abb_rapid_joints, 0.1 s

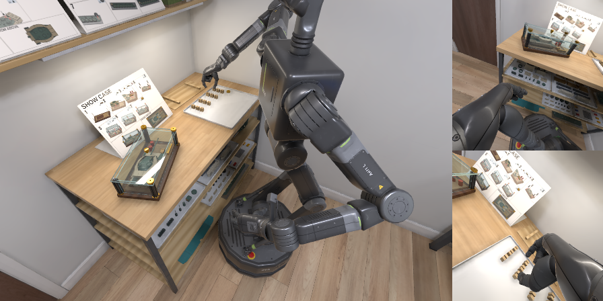R joints 54 117 -90 128 37 -24 64, 257 -501 165, 5 -1 -100, 97 -24 5, 21, tips 14 21 124, 15 72 125, 6 43 74, -10 40 66, -21 39 60. L joints -50 27 27 123 86 -63 -6, 152 257 55, -21 -72 -66, -97 9 21, 96, tips 15 12 123, 21 -106 124, 4 -106 125, -13 -107 122, -28 -104 102. Torso joints 395. Base. Camera 286 685 804, -8 -71 -70, -99 10 1
T_ROB_R: MoveAbsJ [53.8,117.2,-90.4,127.7,36.9,-24.0,63.8], vmax, fine, tool0;
T_ROB_R: g_MoveTo 21.4;
T_ROB_R: Set_thumb [14.5,21.2,124.2];
T_ROB_R: Set_index [15.3,71.9,125.0];
T_ROB_R: Set_middle [6.1,43.2,74.5];
T_ROB_R: Set_ring [-10.1,40.4,66.2];
T_ROB_R: Set_little [-21.2,39.4,60.1];
T_ROB_L: MoveAbsJ [-50.4,26.7,26.7,122.9,86.4,-62.9,-5.6], vmax, fine, tool0;
T_ROB_L: g_MoveTo 96.0;
T_ROB_L: Set_thumb [15.1,12.0,123.1];
T_ROB_L: Set_index [21.1,-105.7,124.2];
T_ROB_L: Set_middle [4.0,-106.2,125.3];
T_ROB_L: Set_ring [-12.5,-106.9,121.5];
T_ROB_L: Set_little [-28.1,-104.4,102.2];
Set_torso [394.9];
Set_base [0.0,0.0,0.0];

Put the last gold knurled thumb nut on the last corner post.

T_ROB_R: MoveAbsJ [48.9,121.9,-91.4,122.0,40.5,-14.1,60.9], vmax, fine, tool0;
T_ROB_R: g_MoveTo 21.3;
T_ROB_R: Set_thumb [14.6,21.2,124.2];
T_ROB_R: Set_index [15.1,71.9,125.0];
T_ROB_R: Set_middle [6.0,43.2,74.6];
T_ROB_R: Set_little [-20.9,39.4,60.2];
T_ROB_L: MoveAbsJ [-50.3,26.7,26.7,122.8,86.4,-62.9,-5.6], vmax, fine, tool0;
